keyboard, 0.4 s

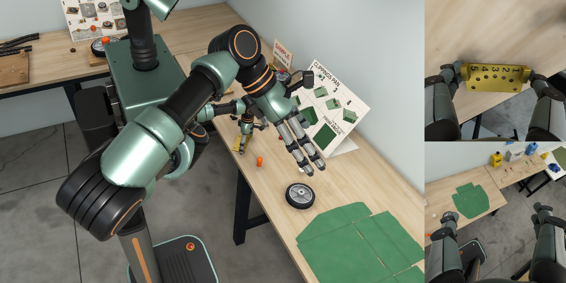R 186 463 452, 64 73 -22, -12 -19 -97, 126, tips 0 -75 146, 12 74 147, -12 74 147. L 157 1154 1128, 0 100 0, -35 0 -94, 112, tips 0 65 146, 12 -64 147, -12 -64 147. Base. Camera 2032, 0 71 70, 100 0 0

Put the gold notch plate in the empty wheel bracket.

L> r5 x18 thumb 0 -17 -1 index 0 12 0 middle 0 12 0
